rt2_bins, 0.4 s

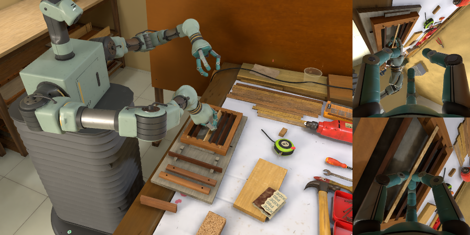R 551 170 41, 45 38 -81, 89 -10 45, 3, tips 0 -13 146, 5 5 144, -6 5 144. L 490 373 190, 56 -66 -50, 80 59 12, 52, tips 0 34 147, 29 -17 147, -29 -17 146. Base. Camera 668 -801 911, -21 73 -65, 96 27 -1

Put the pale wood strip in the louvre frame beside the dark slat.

0 128 128 128 128 128 128 244 128 116 134 138 136 135 118 135 134 128 128 128 128 128 128 163 128 128 128 128 128 128 128 128 128 128 128 128
